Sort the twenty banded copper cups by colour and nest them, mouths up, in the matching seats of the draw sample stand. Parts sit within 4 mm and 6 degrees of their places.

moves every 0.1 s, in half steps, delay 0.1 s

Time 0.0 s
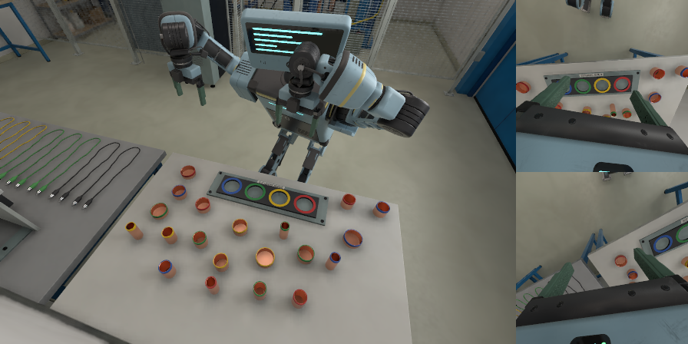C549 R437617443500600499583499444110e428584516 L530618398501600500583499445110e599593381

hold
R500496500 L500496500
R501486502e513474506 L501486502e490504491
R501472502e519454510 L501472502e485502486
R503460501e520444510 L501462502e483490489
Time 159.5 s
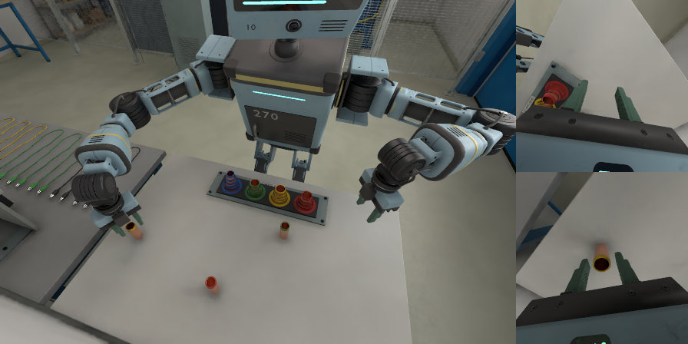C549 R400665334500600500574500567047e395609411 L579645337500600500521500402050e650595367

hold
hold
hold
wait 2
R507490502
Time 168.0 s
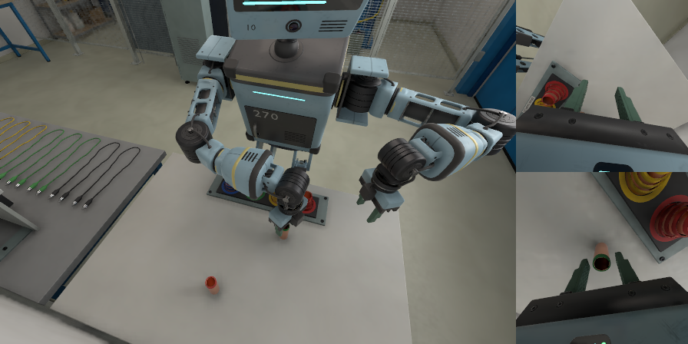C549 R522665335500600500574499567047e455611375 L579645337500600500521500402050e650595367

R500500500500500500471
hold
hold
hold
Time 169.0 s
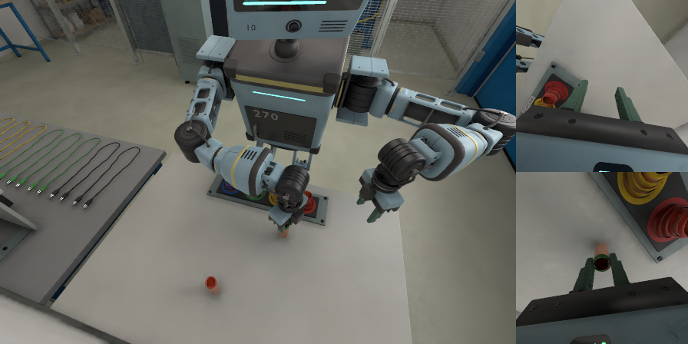C549 R521663336500600500574500568028e454610375 L579645337500600500521500402050e650595367

R462448567e438474510
R455450576e433480514
R452454581e432484518
R450462586e435488519
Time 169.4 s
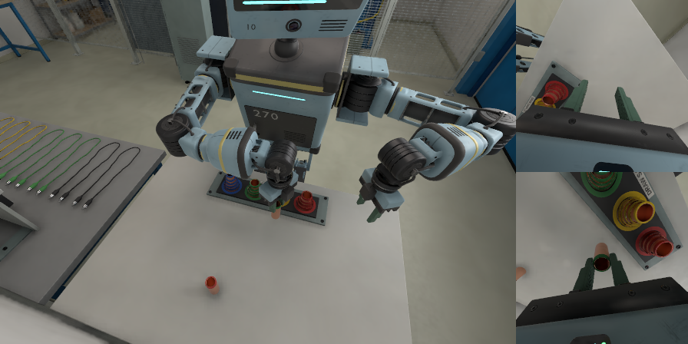C549 R513652349501600499574500568028e441605377 L579645337500600500521500402050e650595367

R450464586e438488522
R450474586e440492523
R457480577
R463492564
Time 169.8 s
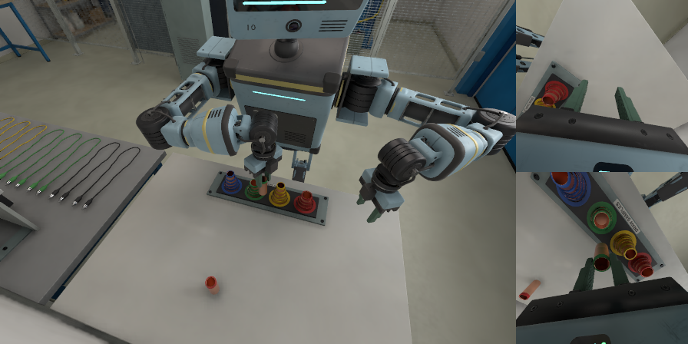C549 R503645368500600499574500568028e427603382 L579645337500600500521500402050e650595367

R477502542
R489510523
R494508508
R499502503
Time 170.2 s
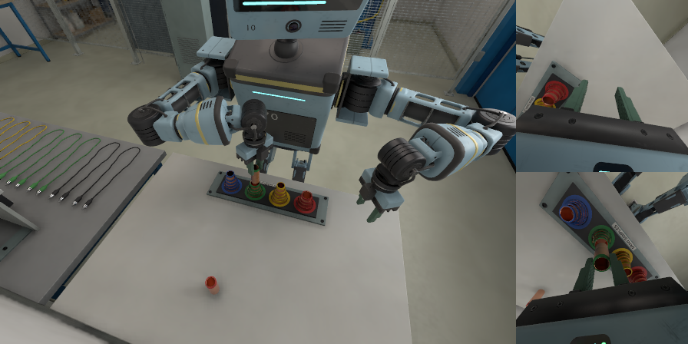C549 R498645377500600500574500568028e421603385 L579645337500600500521500402050e650595367

hold
hold
hold
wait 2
R500506500
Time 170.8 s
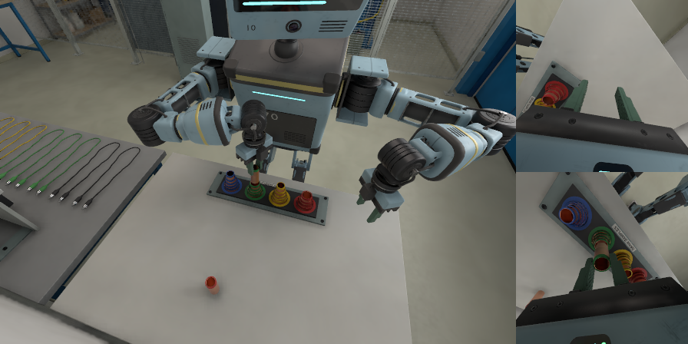C549 R497645378500600500574500568028e421604385 L579645337500600500521500402050e650595367

R498512501
R498516501
R500516500
R500518500
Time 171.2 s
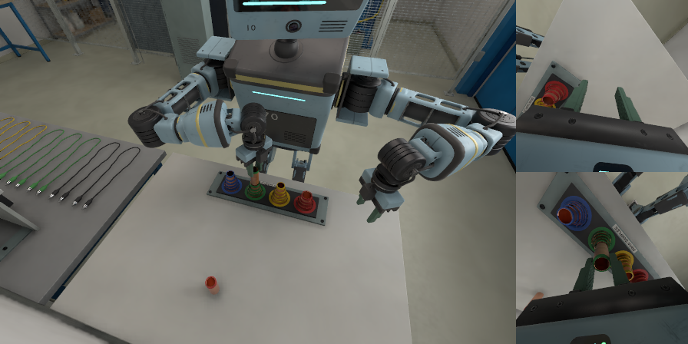C549 R497648378500600500574500568028e421605385 L579645337500600500521500402050e650595367

R500518500
R500524500
R500532500
R500536500
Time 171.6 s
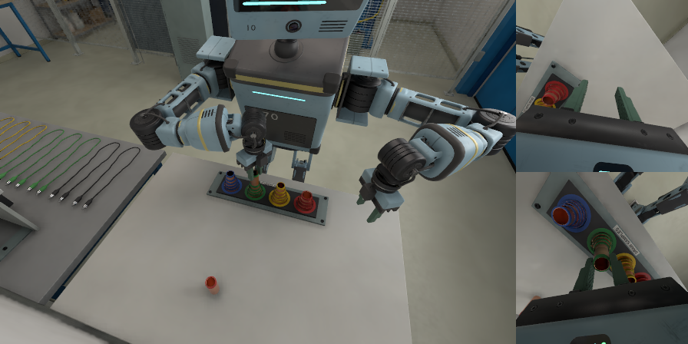C549 R497653378500600500574500568028e421608386 L579645337500600500521500402050e650595367

R500534500
R501528502
R500518500
R500510500
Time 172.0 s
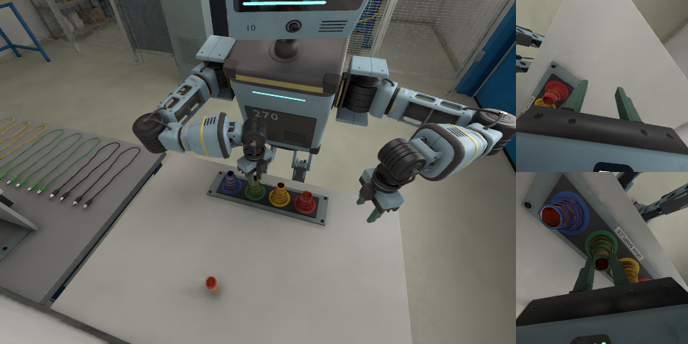C549 R497660378500600500574500568028e421612386 L579645337500600500521500402050e650595367

hold
hold
R500500500500500500515
hold
hold
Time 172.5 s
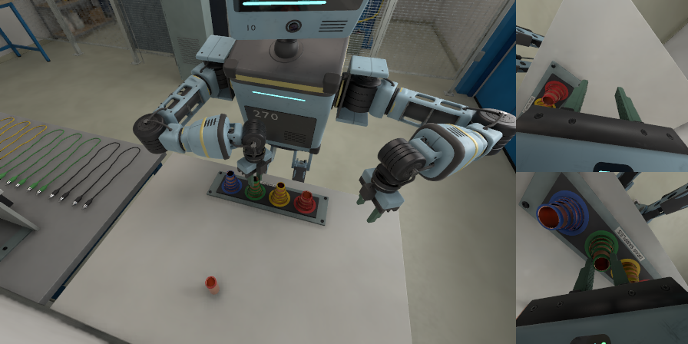C549 R497661378500600500574500567029e421613387 L579645337500600500521500402050e650595367

hold
R500498500
R500488500
R499476498
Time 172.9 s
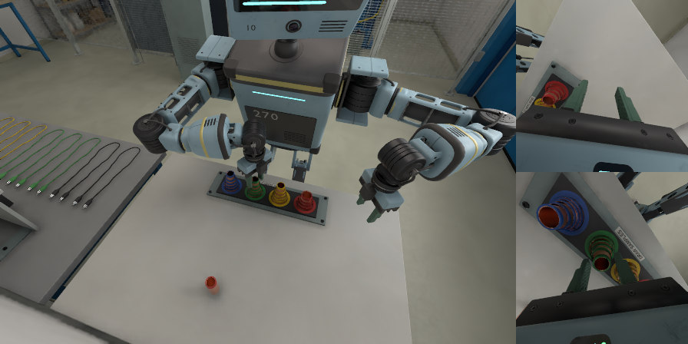C549 R497661378500600500574500567043e421613387 L579645337500600500521500402050e650595367

R493460487
R485450471500500500504
R472462446
R462480424
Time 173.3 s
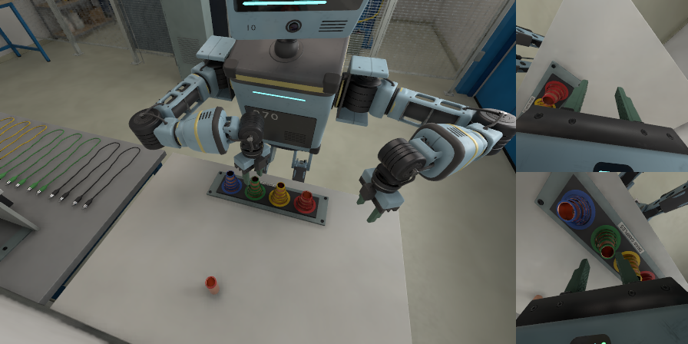C549 R495652373500600500574500568047e420608386 L579645337500600500521500402050e650595367

R454494412e481486511
R452502409e486490509
R452508409e493496505
R452512409e500498500
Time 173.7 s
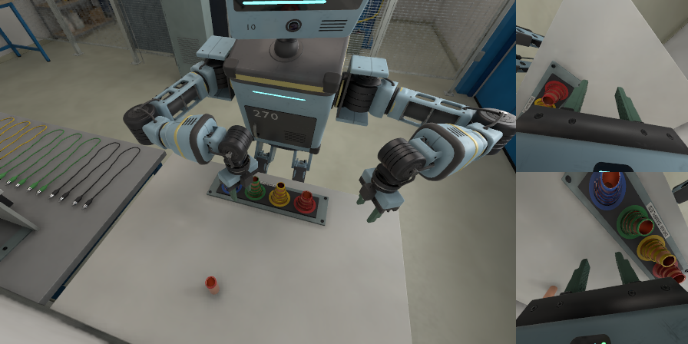C549 R485650355500600501574499568047e416605388 L579645337500600500521500402050e650595367

R452514409
R453512411
R453514411
R455512410
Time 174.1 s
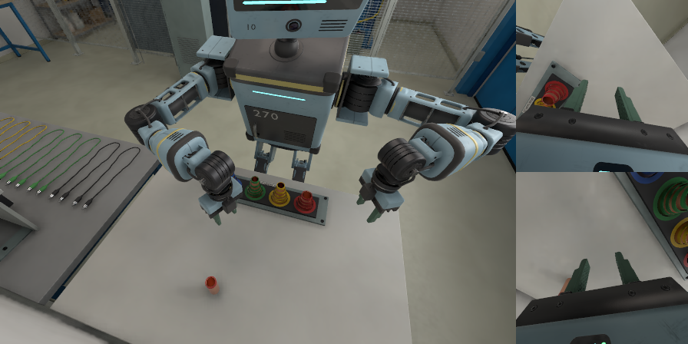C549 R474653335501600501574499567047e417605388 L579645337500600500521500402050e650595367

R455512410
R456510414
R462508422
R468504435
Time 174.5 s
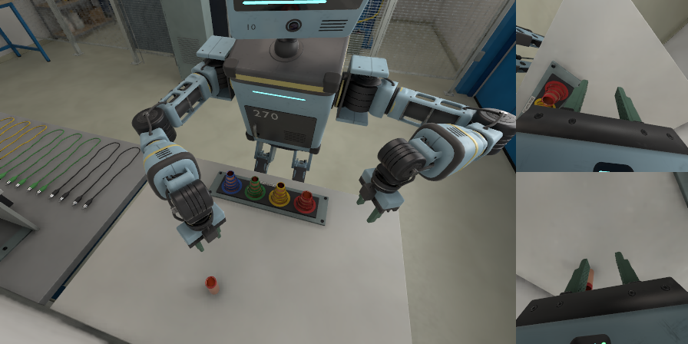C549 R464655316501600501574498567047e424605384 L579645337500600500521500402050e650595367

R479500454
R488500472
hold
R499500496
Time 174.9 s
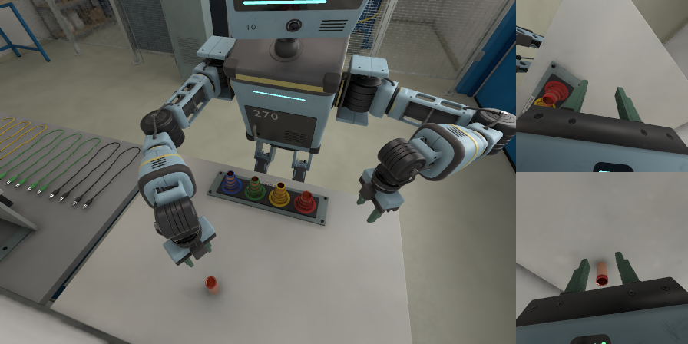C549 R460656308501600501574499567047e431604380 L579645337500600500521500402050e650595367

hold
R500500500
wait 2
B502502500
B507509500
